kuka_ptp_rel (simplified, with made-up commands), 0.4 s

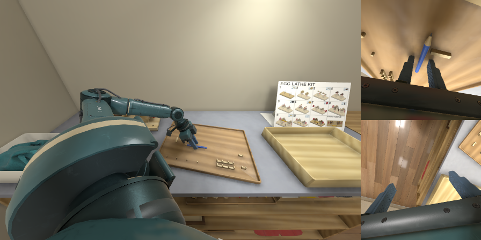R joints 127 21 -105 77 -57 97 -126, 480 -95 334, 0 0 -100, 0 100 0, 110. L joints 103 96 -124 110 100 -45 -39, 389 412 24, 36 -34 -87, 69 72 0, 28. Torso joints 366. Base. Head 57 34. Camera 77 74 492, 45 69 -57, 84 -54 0

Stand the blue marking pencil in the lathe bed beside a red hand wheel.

L: PTP_REL {A1 -0.14, A2 -0.47, A3 -0.24, A4 -0.23, A5 0.08, A6 0.48, A7 0.11}
L: GRIP(0.0)
